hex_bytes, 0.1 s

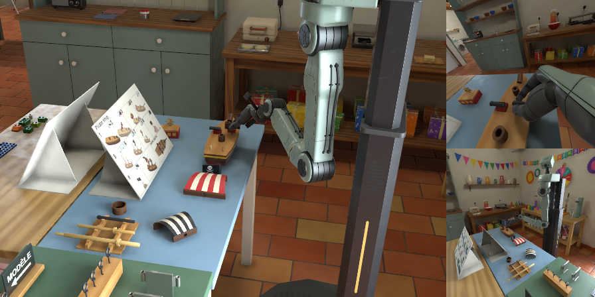R 54 862 1904, -71 69 18, 26 2 97, 3, tips 20 38 149, 22 68 150, 8 54 78, -13 50 70. Base. Camera 963, 1 45 89, 100 -1 0

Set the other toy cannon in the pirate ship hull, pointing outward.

7EC803814800800800FFF800800800800800800800800800800800800800800800
